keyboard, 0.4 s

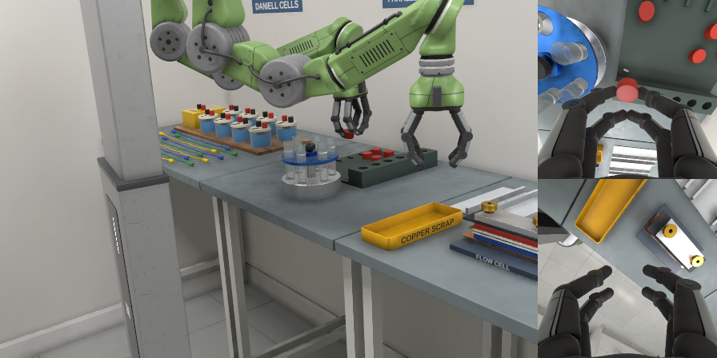R 279 303 1065, 0 100 0, 97 0 -24, 42, tips 19 -28 146, 18 29 146, -18 29 147, -18 -29 147. L 199 364 1601, 4 100 -3, 73 -1 68, 25, tips 18 20 147, 18 -21 147, -18 -6 142, -18 7 142. Base. Camera 508, -2 29 96, 100 8 0

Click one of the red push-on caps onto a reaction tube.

L> a36 r30 s53 i5 j5 x15 thumb 0 5 1 index 0 -7 2 middle 0 -7 3 ring 0 6 2
